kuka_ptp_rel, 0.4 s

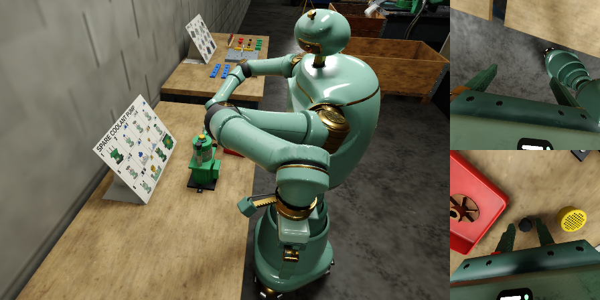R joints 80 37 -100 102 -134 87 92, 446 -166 31, 0 0 -100, 75 66 0, 42. L joints 111 14 68 109 25 129 5, 205 580 360, 0 0 -100, 0 -100 0, 110. Torso joints 319. Base. Camera 299 899 853, 7 -78 -63, -99 -10 2

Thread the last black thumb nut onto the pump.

R: PTP_REL {A1 -0.51, A2 -0.29, A3 -0.08, A4 -0.62, A5 -0.19, A6 -0.47, A7 0.03}
